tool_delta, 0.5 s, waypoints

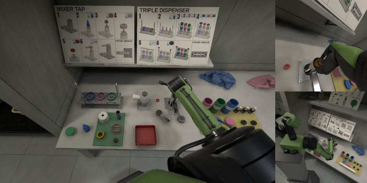R 239 669 487, 4 100 -2, 58 -1 81, 19, tips 16 23 124, 14 71 126, 7 43 73, -10 40 65. Base. Head -25 53. Camera 787, 0 80 60, 100 0 0

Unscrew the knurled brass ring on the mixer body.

R501497501469450392485t500521495i504477493m500500494r500500496 B500500500
